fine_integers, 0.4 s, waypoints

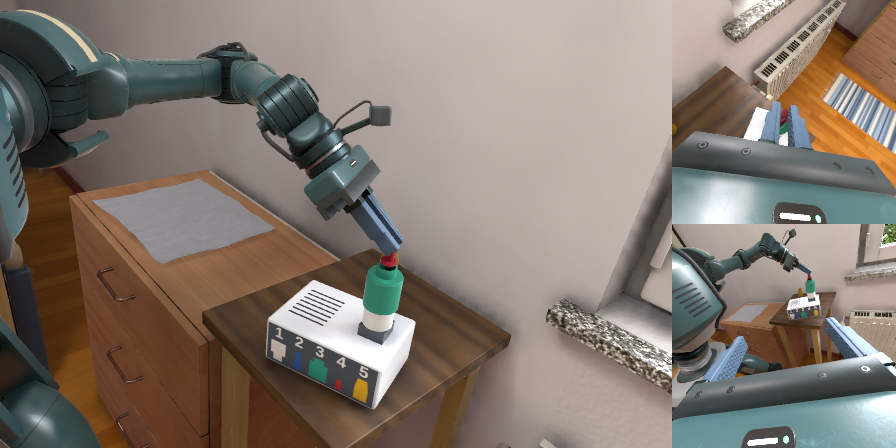R 314 -248 1056, 12 98 -17, 99 -13 -5, 110. L 502 226 1006, 72 -13 -68, -18 -98 -1, 11. Base. Camera 497 -346 1312, -10 88 -46, 98 17 11
31366,-24791,105576,-14559,-12302,-11704,11000,50191,22573,100617,28126,-2681,12177,1147,0,0,0

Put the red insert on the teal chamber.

31363,-24787,105576,-14559,-12301,-11704,11000,50227,22522,98799,28109,-2691,12196,873,6,-19,2
